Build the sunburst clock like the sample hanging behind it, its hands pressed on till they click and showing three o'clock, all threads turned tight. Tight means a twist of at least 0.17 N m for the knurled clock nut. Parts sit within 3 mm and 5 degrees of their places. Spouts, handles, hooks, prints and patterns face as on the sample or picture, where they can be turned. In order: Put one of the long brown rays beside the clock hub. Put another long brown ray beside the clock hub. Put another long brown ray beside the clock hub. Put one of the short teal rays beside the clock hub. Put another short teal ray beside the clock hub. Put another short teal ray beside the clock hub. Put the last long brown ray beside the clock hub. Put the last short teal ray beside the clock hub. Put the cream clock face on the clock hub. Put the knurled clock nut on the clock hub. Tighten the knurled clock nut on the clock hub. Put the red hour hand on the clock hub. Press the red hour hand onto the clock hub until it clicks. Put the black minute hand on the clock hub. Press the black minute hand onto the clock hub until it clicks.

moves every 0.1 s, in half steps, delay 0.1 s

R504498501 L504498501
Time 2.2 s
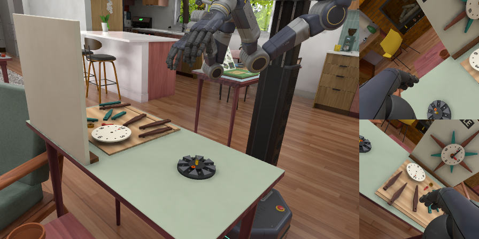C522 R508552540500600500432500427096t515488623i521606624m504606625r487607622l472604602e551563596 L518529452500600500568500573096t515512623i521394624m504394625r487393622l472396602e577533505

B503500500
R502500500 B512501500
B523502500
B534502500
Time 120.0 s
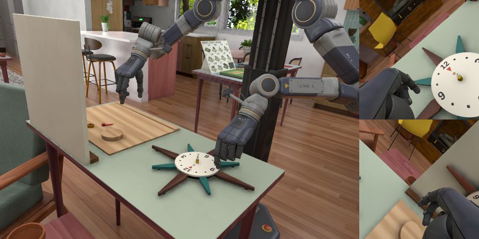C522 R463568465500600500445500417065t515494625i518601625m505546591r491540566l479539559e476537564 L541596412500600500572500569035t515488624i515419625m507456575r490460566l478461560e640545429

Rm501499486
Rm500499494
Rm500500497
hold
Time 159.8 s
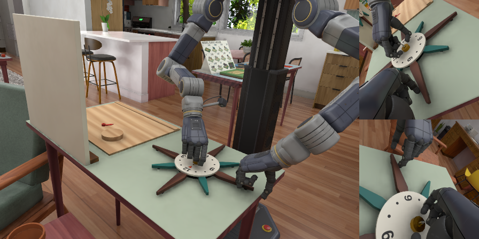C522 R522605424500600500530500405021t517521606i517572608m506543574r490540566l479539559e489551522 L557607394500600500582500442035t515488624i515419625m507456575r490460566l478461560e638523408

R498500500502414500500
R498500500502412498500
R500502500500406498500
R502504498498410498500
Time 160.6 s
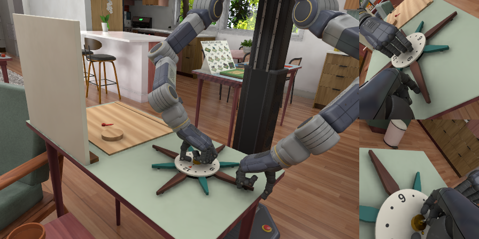C522 R522607424500600501599500487021t517521606i517572608m506543574r490540566l479539559e489536497 L557607394500600500582500442035t515488624i515419625m507456575r490460566l478461560e638522408

hold
hold
R500500502500502500500t501508500i501493500
R500500502500506500500t500505500i500499500
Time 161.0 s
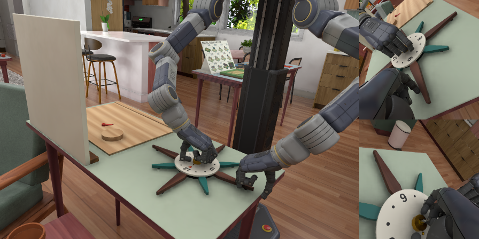C522 R522607424500600500599500487021t517521606i517572608m506543574r490540566l479539559e489536497 L557607395500600500582500442035t515488624i515419625m507456575r490460566l478461560e638522408

R499500504500508500500t500505498i501495498m500500498r500500498l500501499
R499498504498508500500t500508497i501492497m500500497r500500497l500500497
R499498504498514500500t501511496i502489495m500500497r500500497l501500497e488502512
R499498504500524502500i501491497m500500497r500500497l501500497
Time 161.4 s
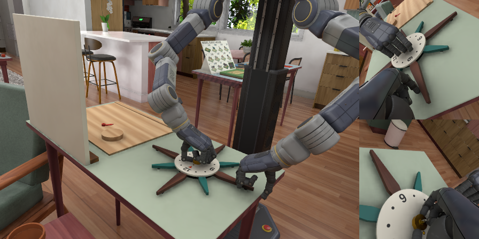C522 R522607424501600500598500481012t517528606i518566606m506543572r490540564l479539557e487537500 L557607394500600500582500442035t515488624i515419625m507456575r490460566l478461560e638522408

R499500504502542502500t502511496i502489496m500500497r500500497
R499500504500560500500t501511496m500500497r500500497l500500498
R497502504500574500500m500500497r500500497l500500498
R497502506500582500500i502488495m500500497l500501498
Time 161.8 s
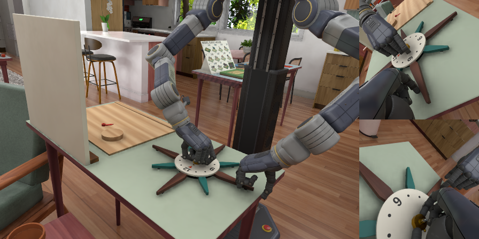C522 R521607424500600501584500446011t518529606i518566607m506543568r490540560l479539555e484543511 L557607394500600500582500442035t515488624i515419625m507456575r490460566l478461560e638522408

R499502506500584500500m500500497r500501497l500501498
R499502504500582500500
R502502502500582500500t500511495m500501498l500501498
R502500502500586502500m500501498r499501499
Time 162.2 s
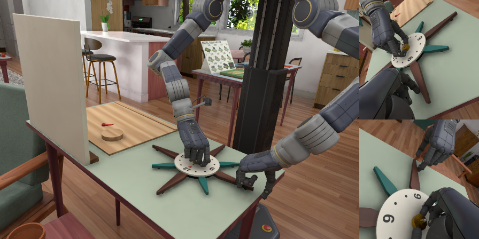C522 R521607424501600501536500407011t518529606i517566607m506544565r490541557l479540552e489551523 L557607395500600500582500442035t515488624i515419625m507456575r490460566l478461560e638523408

R501500504500590502500
R499500504500594502500e569534499
R499500504500598502500m500501499r500501499l500501500
R499500504500600502500
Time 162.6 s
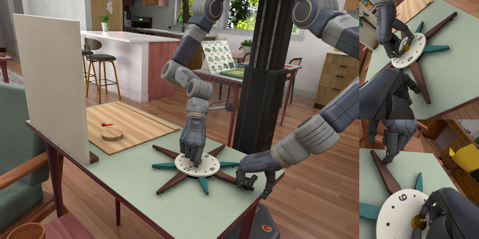C522 R521607425501600500468500405012t518529606i517566607m506544563r490542557l478541551e504559523 L557607395500600500582500442035t515488624i515419625m507456575r490460566l478461560e638523408

R499500504500600502500e528488427
R499500504502600502500
R499500504502600500500
R501500504502598500500
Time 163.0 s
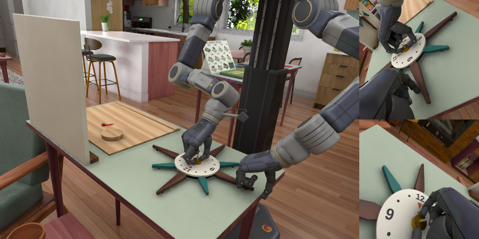C522 R521607425500600499411500454012t518529606i517566607m506545562r490542556l478542551e511555507 L557607394500600500582500442035t515488624i515419625m507456575r490460566l478461560e638523408

R501500504502598500500
R502500502500600500500
R502500502500594500500
R503498505500574500500
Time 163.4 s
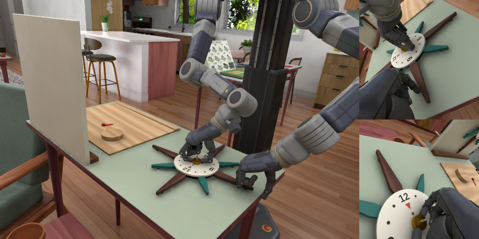C522 R521607425500600499402500518012t518528606i517566607m506545562r490542556l478542551e521548493 L557607394500600500582500442035t515488624i515419625m507456575r490460566l478461560e638523408

R503498505500552500500
R501498504500526500500
R499498504500508498500
hold
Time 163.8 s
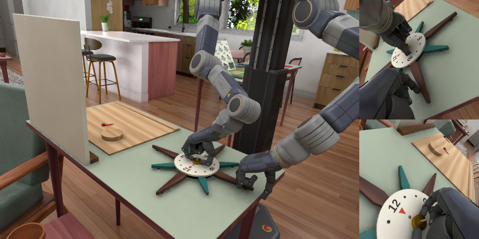C522 R522607425500600500418500557012t518529606i517566607m506545562r490542556l478542551e528540484 L557607394500600500582500442035t515488624i515419625m507456575r490460566l478461560e638523408

R500498502
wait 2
R500498502500498500500t500508497i502492497
R498496502500494500500t500502499i501497499
R497496504500486500500t500499500i500501500
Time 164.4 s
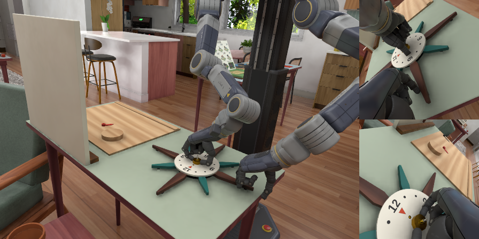C522 R522607425500600500417500556012t518529606i518566607m506545562r490542556l478542551e528540484 L557607394500600500582500442035t515488624i515419625m507456575r490460566l478461560e638523408

R497494504498476500500t500497500i499502500e479516517
R497492504498458500500t499496501i499504500
R497492504500438500500t499495500i499505500m500500501r500500501
R497494504500420500500m500499505r500498503l500500503
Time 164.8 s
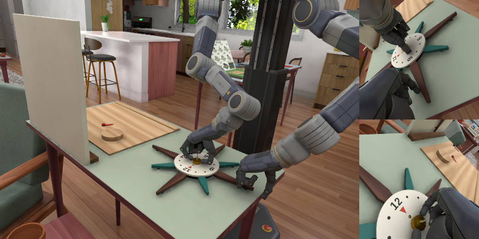C522 R522606425500600500408500539016t517526607i517568608m506545562r490542556l478542551e523544488 L557607394500600500582500442035t515488624i515419625m507456575r490460566l478461560e638522408

R498494502500408500500m500499506r500498506l501498505
R500496502500404500500m500500506r500499504l501497504e445538576
R500498502500402500500m500500506r500500503l501498504
R500500502498402500500m500499505r500500502l500499504
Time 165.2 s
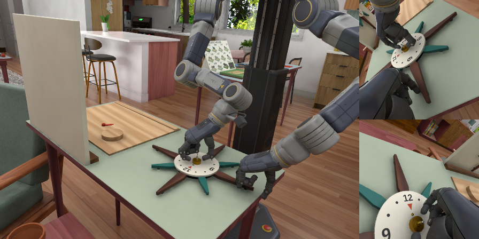C522 R521605425500600500404501473021t517522607i517572608m506544568r490540561l479540555e512554503 L557607395500600500582500442035t515488624i515419625m507456575r490460566l478461560e638523408

R500500502498402500500m500499504r500500502l500500503e467522582
R500500502500402500500r500500502
R498500500500402500500r500500502
R498504500498402500500r500500502e452488533
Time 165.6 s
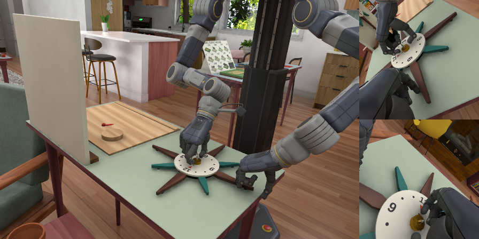C522 R521606425500600501457501410021t517522607i517572608m506544574r490540564l478539559e503559524 L557607395500600500582500442035t515488624i515419625m507456575r490460566l478461560e638523408

R498506500498406500500r500500502
R496508501500424500500
R496508501500446500500
R498504502500470498500
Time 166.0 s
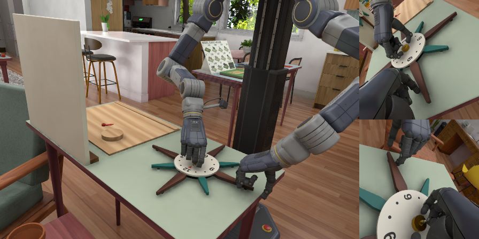C522 R521607424500600500515500401021t517522607i517572608m506544574r490540566l478539559e494554525 L557607394500600500582500442035t515488624i515419625m507456575r490460566l478461560e638523408

hold
hold
hold
hold
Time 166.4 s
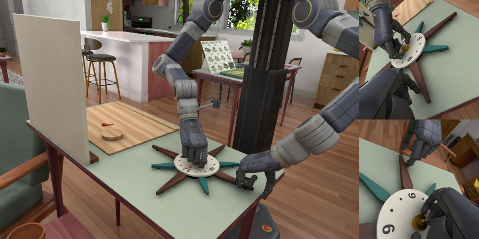C522 R521607424501600500528500404021t517522607i517572607m506544574r490540566l478539559e490552524 L557607395500600500582500442035t515488624i515419625m507456575r490460566l478461560e638523408

hold
hold
R498500502
hold
Ri500501501
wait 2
R501500504500504502500t501509500i501492501
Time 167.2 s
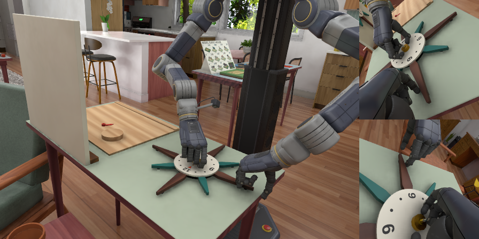C522 R521607424501600500528500404021t517522607i517572607m506544574r490540566l478539559e490552523 L557607395500600500582500442035t515488624i515419625m507456575r490460566l478461560e638523408

R501500504500506502500t500504500i500499500
R501502504500506500500t500505498i500495498m500500498r500500498l500500499
R500502502500508500500t500508496i501492496m500500497r500500497l501500497
R500500502500514500500t501511496i502489496m500500497
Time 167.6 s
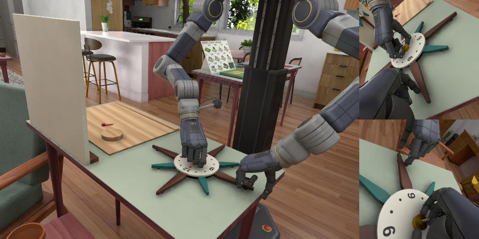C522 R521608424500600500523500403012t517528605i517567606m506544572r490540564l479539558e492553524 L557607395500600500582500442035t515488624i515419625m507456575r490460566l478461560e638523408

R502498502500524500500m500500497r500500497l501501497
R501498504500542500500t501511496i502490496m500500497r500500497
R501498504500560500500i502489496m500500497l500500498e546524505
R501500504500578500500i502488495m500500497r500500497l500500498
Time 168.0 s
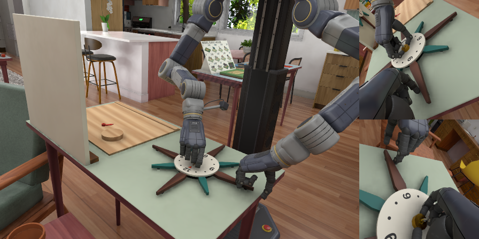C522 R521608425500600500492500400011t518529606i518567607m506544569r490540561l479540555e499557526 L557607395500600500582500442035t515488624i515419625m507456575r490460566l478461560e638523408

R502500502500592500500m500500497l500500498e545512471
R501500504500598500500
R501500504500598502500t502511495m500500497r500501498l500501498
R501500504500598502500
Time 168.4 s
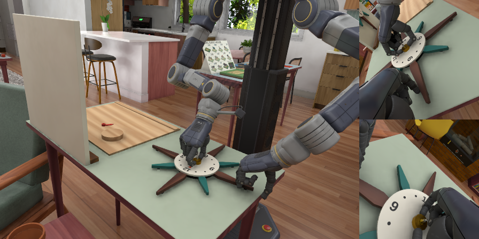C522 R521608425500600500428501430011t516529606i518566607m506544565r490540559l479540553e508558516 L557607394500600500582500442035t515488624i515418625m507456575r490460566l478461560e638523408

R500500502500598500500e533470410
R502498502500598500500m500501498r499501499l500501499
R502498502500598500500 L502498502500502500500i501501501
R502498500500598500500
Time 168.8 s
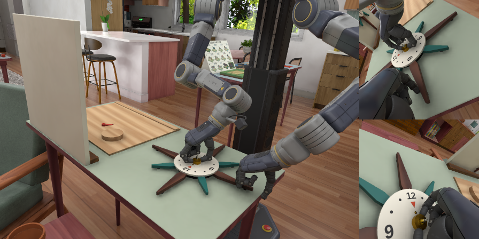C522 R522608425500600500400500498011t514529606i518566607m506545563r490542557l478542551e517552498 L557607394500600500581500442035t515488624i515418625m507456575r490460566l478461560e638523408

R502498500500594500500r500501499
R504498503500578500500
R504498503500556500500 L499500504
R502498502500530498500t507512496i501490496r500501499
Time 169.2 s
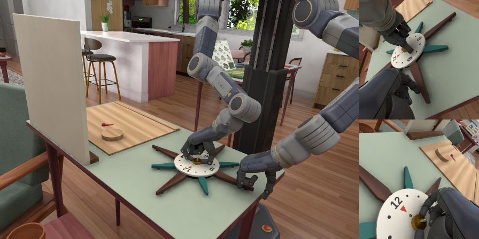C522 R522608425499600500415499553011t512529606i518565607m506545562r490542556l478542551e527541485 L557607394500600500581500442035t515488624i515419626m507456575r490460566l478461560e638523408

hold
hold
R499498504t507509497i501493497 Li501500499
R499496504500496500500t502503499i500497499
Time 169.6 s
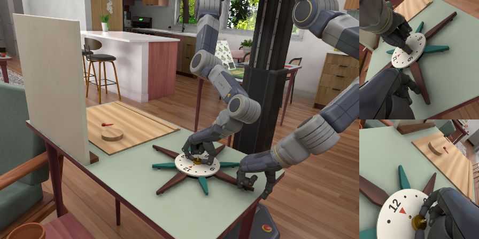C522 R522608425500600500417500556011t512529606i518565607m506545562r490543556l478542551e528540484 L557607394500600500581500442034t515488624i515420626m507456575r490460566l478461560e638523408

R500494502500488500500t500499500i500501500 Li500499499
R500494502500476500500t499497500i499502500 Li500499500
R497494504500456500500t500496500i500503500
R497492504498436500500t500495501i500504499e456538546
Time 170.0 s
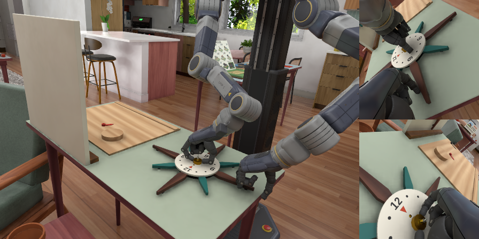C522 R522607425500600500410500543014t512527606i518567607m506545562r490543556l478542551e526543486 L557607395500600500581500442035t515488624i515419625m507456575r490460566l478461560e638523408

R497494504498416500500t502495500i500504500m500499505r500498504l500498504e444542562
R497496504500402500500t503497500i499503500m500499506r500499504l500499503
R499502504500398500500t504498500m500500506r500498507l501498506
R502506502500402500500m500500506l501500503
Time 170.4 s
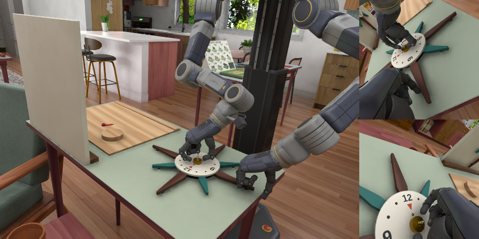C522 R522606425500600500403500477020t514522607i518571607m506544567r490542559l478540554e515552500 L557607395500600500581500441035t515488624i515419625m507456575r490460566l478461560e638523408

R502506502500420502500m500500506r500500503l500500503
R500504500498442502500r500500502l500500502e478514549
R500502500498468500500r500500502
hold
